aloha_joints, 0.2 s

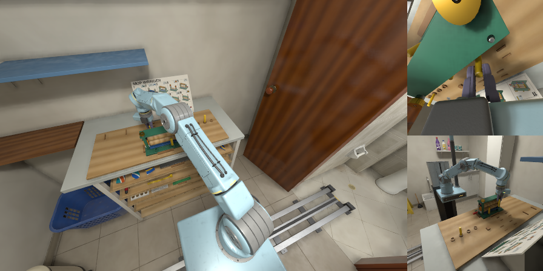R joints -16 60 13 47 -38 89 -151, 705 241 990, -1 -1 -100, 49 87 -1, 13. Torso joints 555. Base. Camera 16 156 1544, 65 -25 -72, -35 -94 0
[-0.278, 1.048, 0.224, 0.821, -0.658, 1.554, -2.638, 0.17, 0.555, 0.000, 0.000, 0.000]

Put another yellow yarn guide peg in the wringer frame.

[-0.271, 1.062, 0.230, 0.858, -0.642, 1.487, -2.605, 0.00, 0.555, 0.000, 0.000, 0.000]
